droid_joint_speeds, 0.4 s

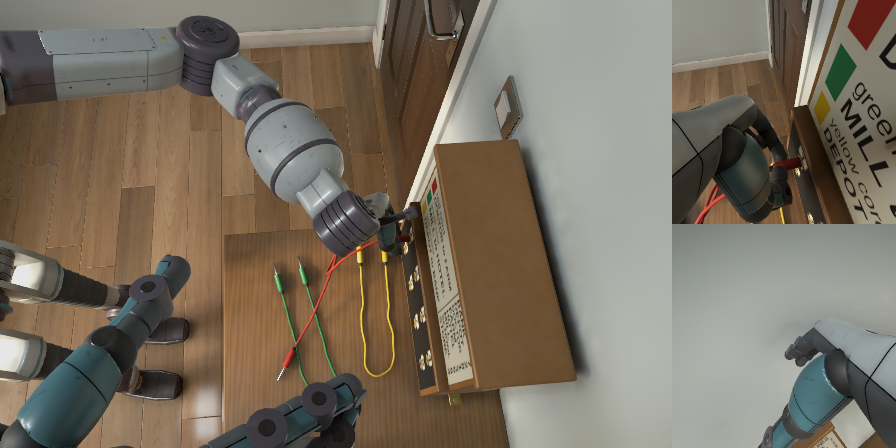R joints 97 54 -35 129 -125 81 -63, 597 -158 762, 58 74 -34, 81 -56 17, 119, tips 21 -14 152, 30 130 154, 6 130 155. L joints 73 32 -69 94 39 -102 163, 781 142 119, 48 -27 -84, 13 -92 37, 0, tips 20 -43 133, 28 -69 137, 8 -56 79. Torso joints 546. Base. Camera 649 -205 1078, 1 37 -93, 100 3 2

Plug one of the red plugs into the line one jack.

[0.01, 0.00, 0.01, 0.01, 0.01, 0.01, 0.00, 0.00, 0.000, 0.000, 0.000, 0.000, 0.000, 0.000, 0.000, 0.000, 0.000, 0.02, 0.02, -0.03, 0.06, 0.02, -0.01, 0.05, 1.00, 0.000, 0.000, 0.000, 0.000, 0.000, 0.000, 0.000, 0.000, 0.000, -0.001, 0.001, 0.000, -0.001]
